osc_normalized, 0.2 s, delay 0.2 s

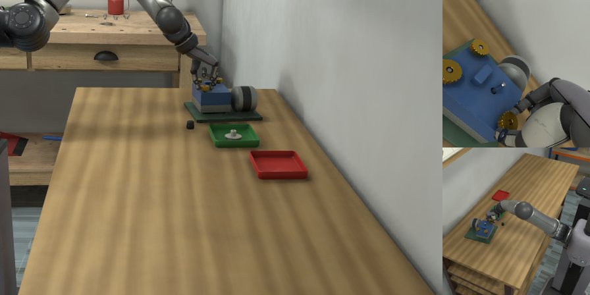R 102 -619 91, 1 0 -100, 14 -99 0, 10, tips 14 23 104, 12 55 106, 6 37 54, -8 34 49. Base. Camera -1640 -605 549, 94 -4 -34, -2 -100 4

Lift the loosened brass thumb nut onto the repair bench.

[-0.003, -0.003, 0.001, -0.003, -0.005, 0.635, 1.00, 0.000, 0.000, 0.000, 0.000, 0.000, 0.000, 0.000, 0.000, 0.000, 0.000, 0.000, 0.000, 0.000, 0.000, 0.000]
